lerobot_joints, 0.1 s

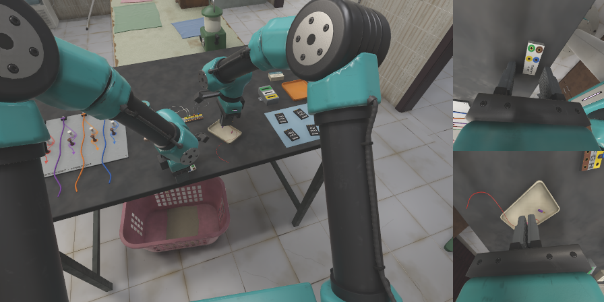R joints -16 45 93 -15 47 106, 659 -97 56, -3 15 -99, 98 18 0, 4. L joints -23 38 128 -42 28 -9, 497 73 13, 0 0 -100, -95 -32 0, 45. Camera 46 -11 637, 63 -9 -77, -14 -99 0
{"right_j1.pos": -15.8, "right_j2.pos": 45.5, "right_j3.pos": 93.4, "right_j4.pos": -14.6, "right_j5.pos": 46.9, "right_j6.pos": 106.4, "right_grip.pos": 4, "left_j1.pos": -23.1, "left_j2.pos": 38.4, "left_j3.pos": 127.8, "left_j4.pos": -41.5, "left_j5.pos": 28.3, "left_j6.pos": -9.1, "left_grip.pos": 48}

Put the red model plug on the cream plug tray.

{"right_j1.pos": -16.6, "right_j2.pos": 46.0, "right_j3.pos": 94.4, "right_j4.pos": -17.9, "right_j5.pos": 45.9, "right_j6.pos": 109.7, "right_grip.pos": 0, "left_j1.pos": -23.8, "left_j2.pos": 36.2, "left_j3.pos": 127.7, "left_j4.pos": -38.6, "left_j5.pos": 30.1, "left_j6.pos": -11.8, "left_grip.pos": 58}
